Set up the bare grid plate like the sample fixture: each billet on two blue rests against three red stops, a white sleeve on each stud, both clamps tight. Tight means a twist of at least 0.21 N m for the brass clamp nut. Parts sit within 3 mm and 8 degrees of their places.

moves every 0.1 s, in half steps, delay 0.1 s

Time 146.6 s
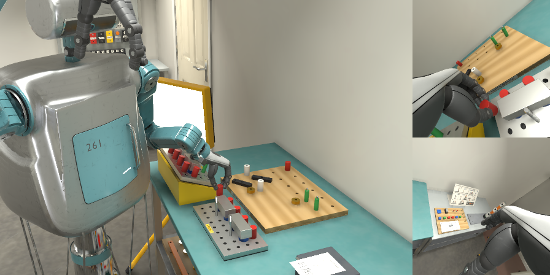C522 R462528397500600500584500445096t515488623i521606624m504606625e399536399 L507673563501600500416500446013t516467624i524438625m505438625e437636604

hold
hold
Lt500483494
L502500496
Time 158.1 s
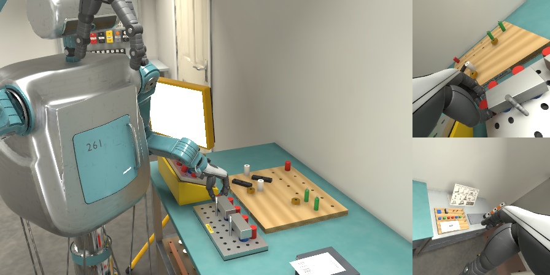C522 R463528398500600500584500445096t515488623i521606624m504606625e399536399 L506679562504600501416504446013t515467624i524439625m506438625e433637601

L497500501
L500502500t503477492i498512496m500511496
L501504498t502482494i498510497m500509497
L500504500t503479492i498511496m500510496
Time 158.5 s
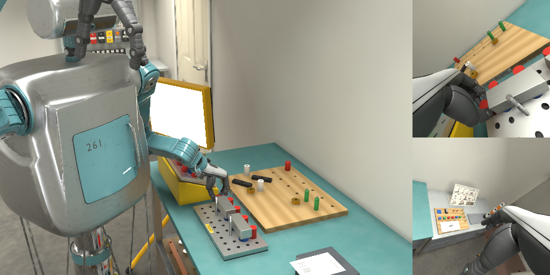C522 R463528398500600500584500445096t515488623i521606624m504606625e399536399 L506680562504600501416504446014t515467624i524438625m506438625e433637601

L500506500t503477491i498512495m500511495
L497504501t503476490i498513495m500512495
L498502504
L500500504
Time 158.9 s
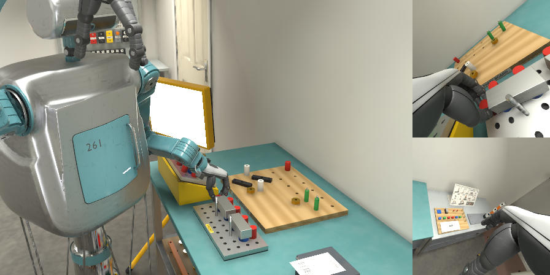C522 R463528398500600500584500445096t515488623i521606624m504606625e399536399 L506680562504600501416504446013t515467624i524439624m506439625e433637602

L501500503
L504498502t502477492i497512496m500511496
L506498501t501483495i497509497m500508497
L504502502
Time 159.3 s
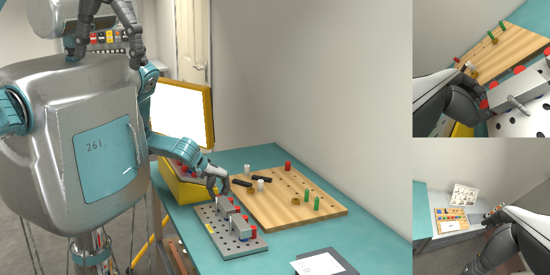C522 R463528398500600500584500445096t515488623i521606624m504606625e399536399 L506679562503600501416503446014t515468624i524438625m507439625e433637602

L502504501i498509497
Lt502479493i499510497m500509497
L501504503t502477491i498511496m499510496
Lt503474490i498512496m499511495
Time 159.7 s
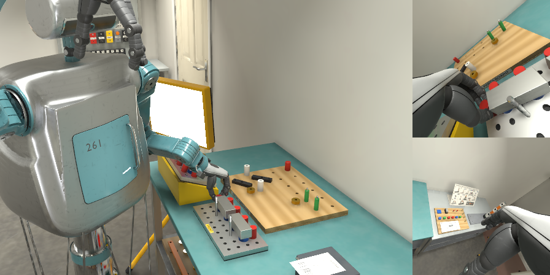C522 R462528397500600500584500445096t515488623i521606624m504606625e399536399 L506679562503600501416503446014t515468624i524439625m507439625e433637602

L500504500
hold
Lt502475490
hold
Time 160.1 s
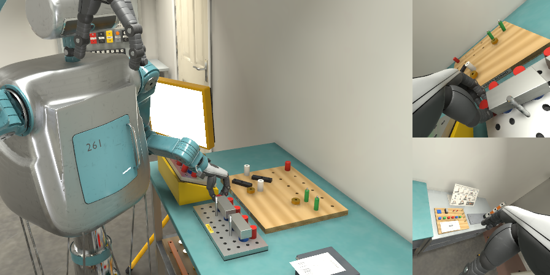C522 R462528397500600500584500445096t515488623i521606624m504606625e399536399 L506680562503600501416504446013t515468624i524439625m506439625e433637602

L501502503
L504500502
L504500500
L505498498
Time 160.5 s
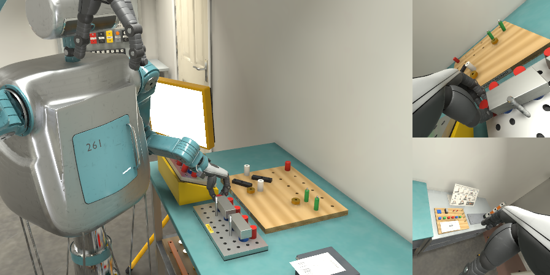C522 R462528397500600500584500445096t515488623i521606624m504606625e399536399 L507679562503600501416503446013t515468624i524439625m506439625e434637601

L500498500
L500500500
L500502500t502477492
L502504501t501483495i498509497m500508497
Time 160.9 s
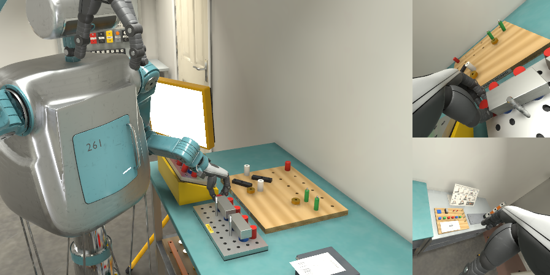C522 R463528398500600500584500445096t515488623i521606624m504606625e399536399 L507679562503600501416503446013t515467624i524438625m506439625e434637601

L502506501t501482494i498510497
Lt501479492i498511496m500509496
L501504498t502475491i498512496m500510496
Lt502474490
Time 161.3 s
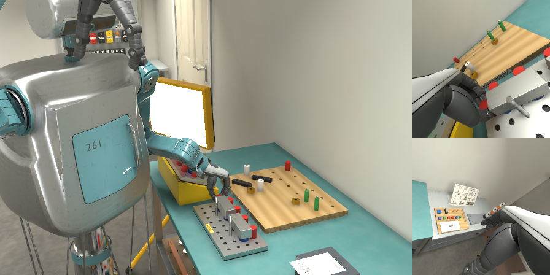C522 R462528397500600500584500445096t515488623i521606624m504606625e399536399 L507680562503600501416504446014t515468624i523439625m506439625e433637601

hold
Lt502475490
L500504500
L501502498
L503500497
L504500495
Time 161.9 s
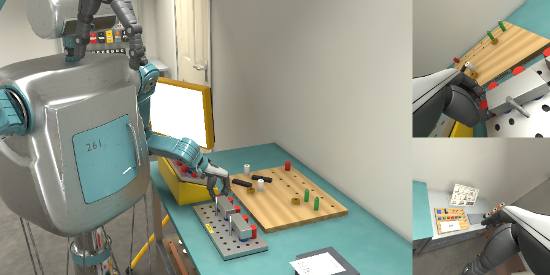C522 R462528398500600500584500445096t515488623i521606624m504606625e399536399 L507679562503600501416504446014t515467624i523438625m506439625e434637601

L500500496
L500498496
L501498498
L500502500
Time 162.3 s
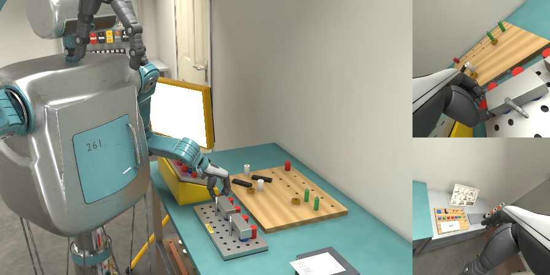C522 R463528398500600500584500445096t515488623i521606624m504606625e399536399 L507679561503600502416504446014t514467624i523438625m506438625e434638600

L500504500
L500504500i498513495m500512495
L501506498
hold
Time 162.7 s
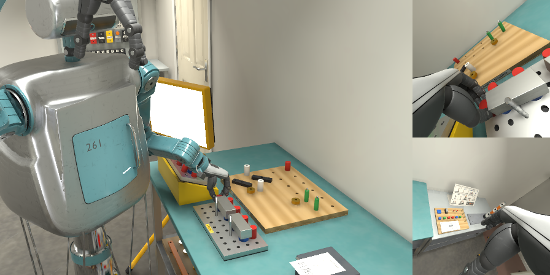C522 R462528398500600500584500445096t515488623i521606624m504606625e399536399 L507679561504600501416504446013t514467624i523439625m506439625e434637600

L497502497
hold
L499502497
hold
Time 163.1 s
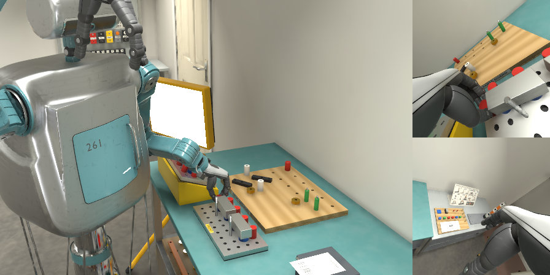C522 R463528398500600500584500445096t515488623i521606624m504606625e399536399 L507679561504600502416504446013t514467624i524439625m506439625e433637600

L500504500
L500506500
L499506497
L498504495
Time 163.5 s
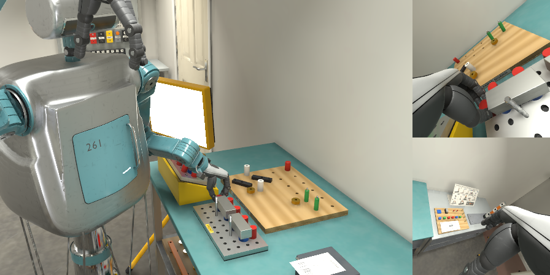C522 R462528398500600500584500445096t515488623i521606624m504606625e399536399 L507680561504600502416504446013t514467624i524439625m506439625e433637600

L495500496
L498502499
hold
L498504499
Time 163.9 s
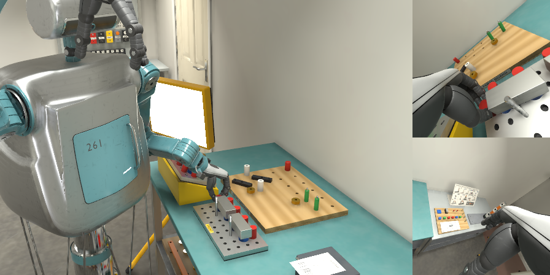C522 R463528398500600500584500445096t515488623i521606624m504606625e399536399 L506679561504600502416504446013t514468624i524439625m506439625e433637600

hold
L498506499
L497504497
L496502498
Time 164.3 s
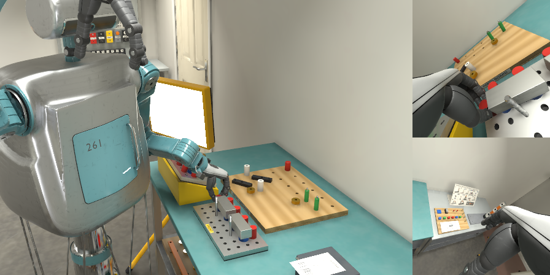C522 R462528398500600500584500445096t515488623i521606624m504606625e399536399 L506680561504600502416504446013t514467624i524439625m506439625e433637600

hold
L497502501
L497504501
hold
L498506499
L496506498
L493502501
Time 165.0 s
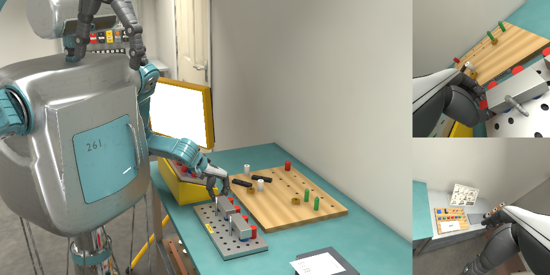C522 R463528398500600500584500445096t515488623i521606624m504606625e399536399 L506680561504600501416504446013t514467624i524439625m506439625e433637601

L495502502
L499504502
hold
L497506501
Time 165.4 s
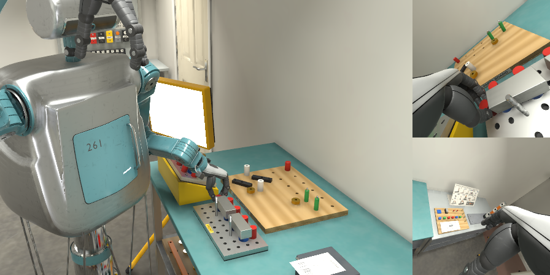C522 R463528397500600500584500445096t515488623i521606624m504606625e399536399 L506680562504600501416504446013t515467624i524439625m506439625e432637601

Lt503476491
hold
L495502502
L492502503
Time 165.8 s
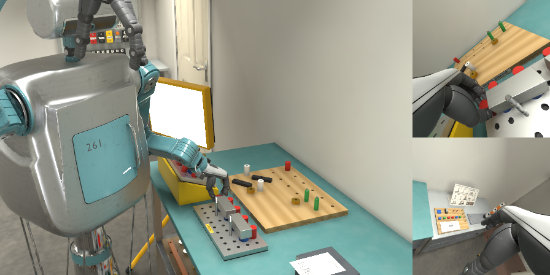C522 R463528397500600500584500445096t515488623i521606624m504606625e399536399 L506680562504600501416504446013t515467624i524439625m506439625e432637601

L494502504
L497500503
L500502500
L500504500
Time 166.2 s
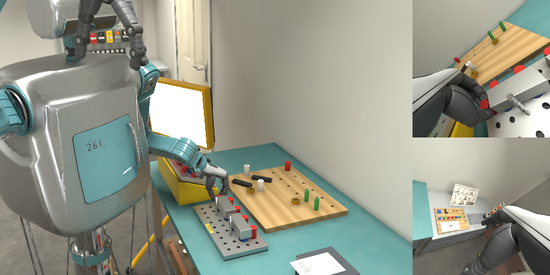C522 R463528398500600500584500445096t515488623i521606624m504606625e399536399 L506679562504600501416504446014t515467624i524439625m506439625e432637601

hold
L497504501
hold
L498502504
hold
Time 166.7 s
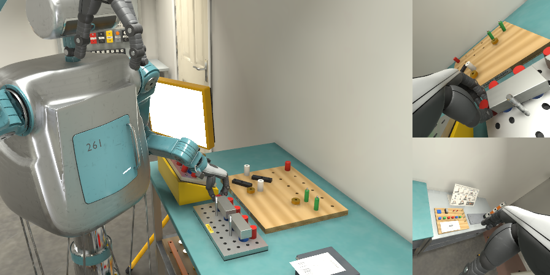C522 R463528398500600500584500445096t515488623i521606624m504606625e399536399 L506679562504600501416504446014t515467624i524439625m506439625e432637601

hold
L499504502
L499506502
L499506502
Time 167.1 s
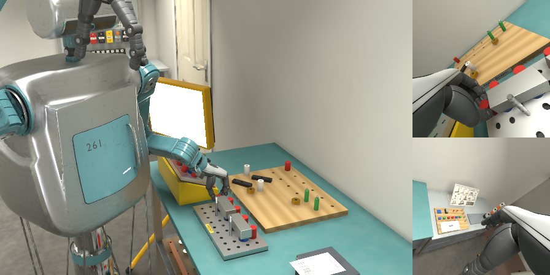C522 R463528397500600500584500445096t515488623i521606624m504606625e399536399 L506680562504600501416504446013t515467624i524439625m506439625e432637601

hold
L502502505
L501502507
hold
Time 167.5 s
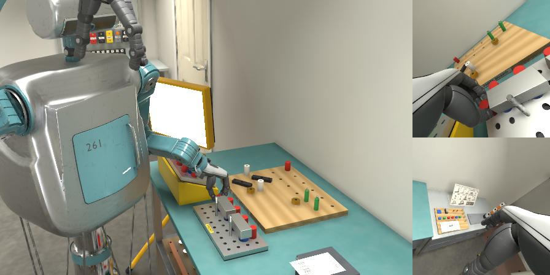C522 R462528397500600500584500445096t515488623i521606624m504606625e399536399 L506679562504600501416503446013t515468624i524439625m506439625e432637601

L503500503
L504500502
L502502501
hold
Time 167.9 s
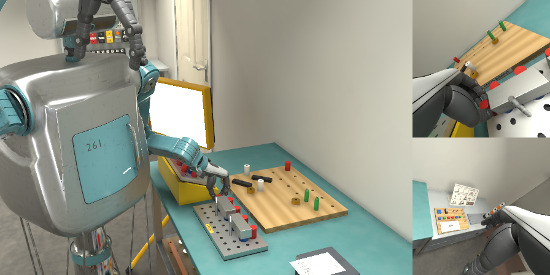C522 R463528397500600500584500445096t515488623i521606624m504606625e399536399 L506679562503600501416503446014t516468624i524439625m506439625e433637601

L501504503
L502506501
L501504503
hold
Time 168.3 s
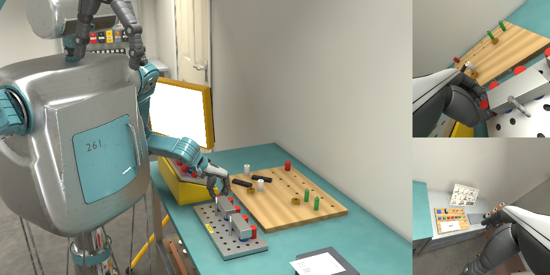C522 R462528397500600500584500445096t515488623i521606624m504606625e399536399 L506680562503600501416503446013t516468624i524439625m506439625e433637601

hold
L499504502
hold
hold
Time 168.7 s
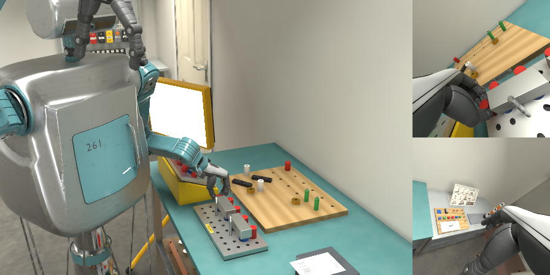C522 R462528397500600500584500445096t515488623i521606624m504606625e399536399 L506679562503600501416503446013t516468624i524439625m506439625e432637601

L504502502
L502500501
hold
hold
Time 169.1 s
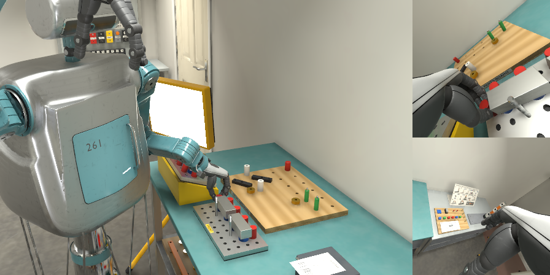C522 R462528397500600500584500445096t515488623i521606624m504606625e399536399 L506679562503600501416503446014t516468624i524439625m506439625e433637601

hold
Lt500485495i499508497m500507497
Lt500497500i500501500m500501500
Lt500501500i500499500m500499500
L500498500t500501500i500498500m500498500
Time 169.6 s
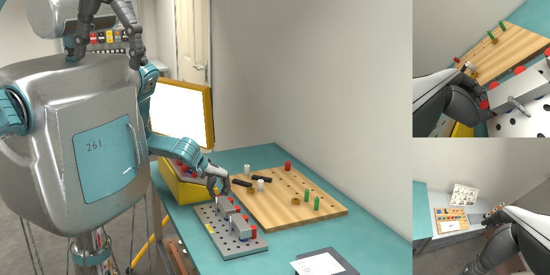C522 R463528397500600500584500445096t515488623i521606624m504606625e399536399 L506679562503600501416503446016t515469625i524438625m506439626e433637601

Lt500501500i500498500m500498500
L500498500t500502500i500497500m500497500
L500496500t500506499i499493500m500493499
L500490500
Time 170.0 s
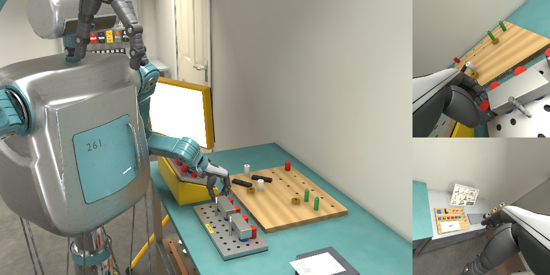C522 R463528398500600500584500445096t515488623i521606624m504606625e399536399 L507679562503600501416504446021t515471625i524435625m506435626e433637601

L505472504500502500500t500504500i500497500m500496500
L512456512500504500500
L536454532500508500500
L561462554499510502500
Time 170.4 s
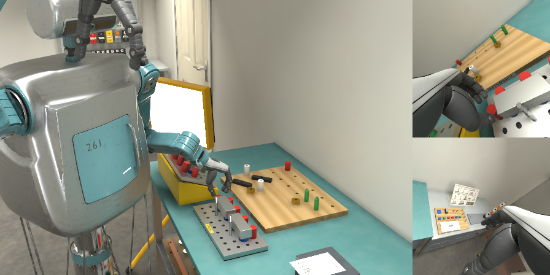C522 R463528397500600500584500445096t515488623i521606624m504606625e399536399 L509672564503600501415503448031t515476624i524431625m506430625e436636604

L577476568499512502500e546472549
L581488572500512500500e545466551
L580492574500512500500i500499500
L579494573500512500500
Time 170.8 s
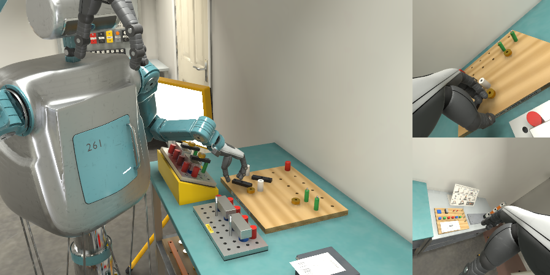C522 R463528398500600500584500445096t515488623i521606624m504606625e399536399 L525668579502600500411502455031t515476624i524431625m506430625e445629614

L579496571500514500500
L581496572500514500500
L580496574500512500500e547464528
L580496574502512501500
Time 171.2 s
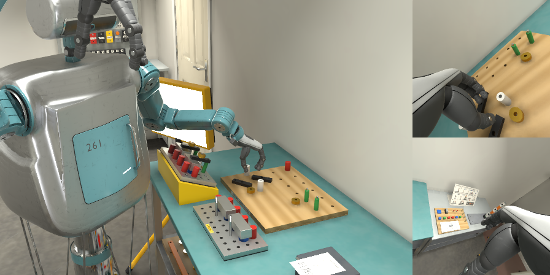C522 R463528398500600500584500445096t515488623i521606624m504606625e399536399 L543667595501600500406501465031t515476624i524430625m506430625e455622620

L579496571503512499500
L579496571501512498500
L581498572500512500500
L581500572500514500500
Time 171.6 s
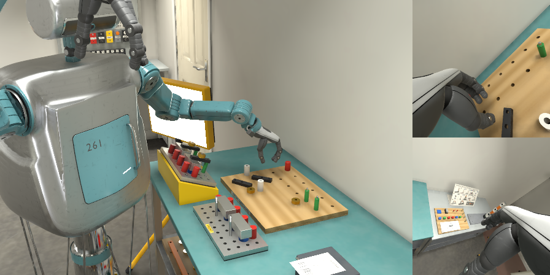C522 R463528398500600500584500445096t515488623i521606624m504606625e399536399 L560666611501600500404501473031t515476624i524430625m506430625e467615623

L578510571500514500500
L571520566500512500500
L549532547503508499500
L524540524503504499500
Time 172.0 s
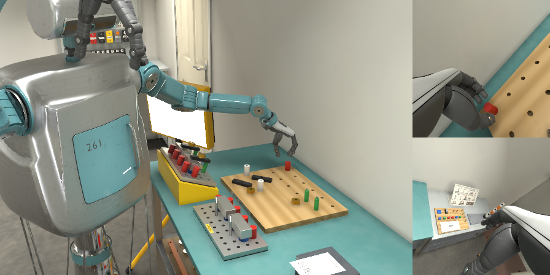C522 R463528398500600500584500445096t515488623i521606624m504606625e399536399 L576668626500600499402500483031t515476624i524430625m506430625e482609620

L507530508
L502512501
hold
hold
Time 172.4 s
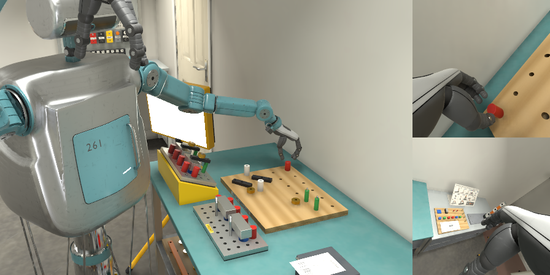C522 R463528398500600500584500445096t515488623i521606624m504606625e399536399 L578673628500600500401500484031t515476624i524430625m506430625e484610618

hold
hold
L500516500500502500500t500494500i500504500m500505500
L501530498
L503528499i500504500m500505500
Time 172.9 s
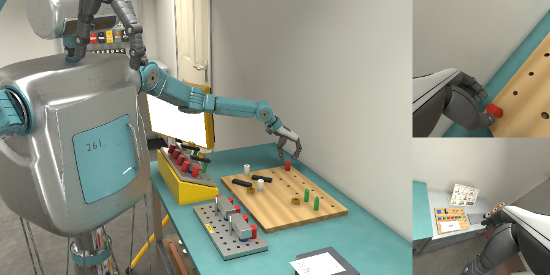C522 R462528398500600500584500445096t515488623i521606624m504606625e399536399 L578675628500600500401500485027t515474625i524432625m506432626e484611617

L502518501t500495500i500504500m500505500
Lt500496500i500504500m500505500
L498502499t500496500i500504500m500505500
Lt500501499i500504500m500500499
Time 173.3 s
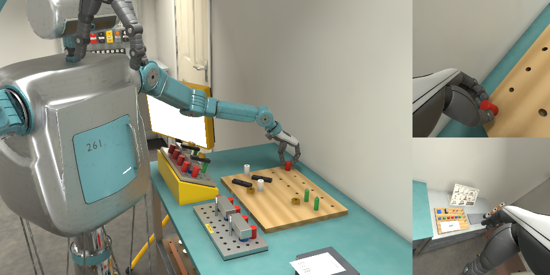C522 R463528398500600500584500445096t515488623i521606624m504606625e399536399 L578678628500600500401500485018t515470625i524436625m506438626e485612616

Lt500497499i499500500m500502499
Lt501487497i499503499m500506498
Lt502478493i498507497m500510496
hold
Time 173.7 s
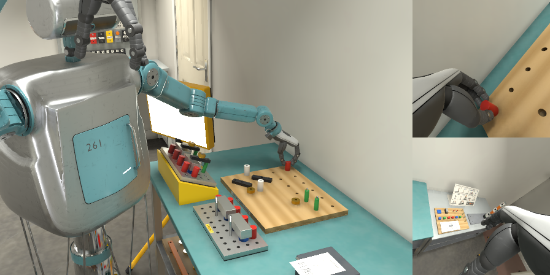C522 R463528398500600500584500445096t515488623i521606624m504606625e399536399 L578678627500600500401500485015t516468624i524437625m506438626e485612616

Lt501481494i499509498m500510496
L502494501t501482494
L500484500i499509497
L499464497
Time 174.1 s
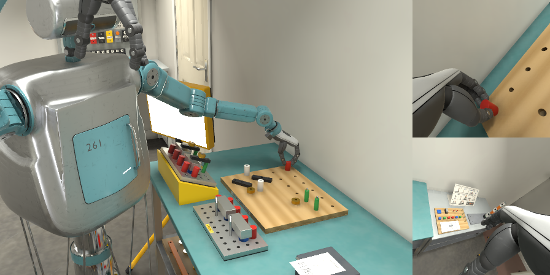C522 R463528398500600500584500445096t515488623i521606624m504606625e399536399 L578678627500600500401500485014t516467624i524437626m507438626e485612616

L494446489
L484438462
L472442432499502502500t501481493m499511495
L463456413t501478492i498510497m499512495
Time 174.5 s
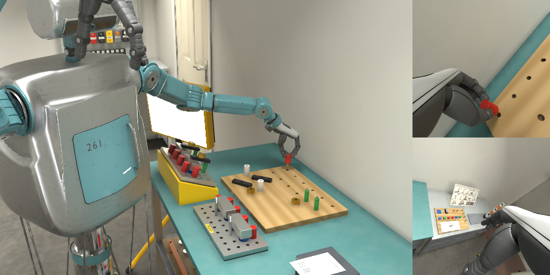C522 R463528398500600500584500445096t515488623i521606624m504606625e399536399 L576666622500600501401501485014t516468624i524438625m507438626e479608622

L458468404t502476491i498511497m499513494
L457476401500502500500t502475490i498512496m499514494e479510503
L456480399e487510499
L457484397e496512494
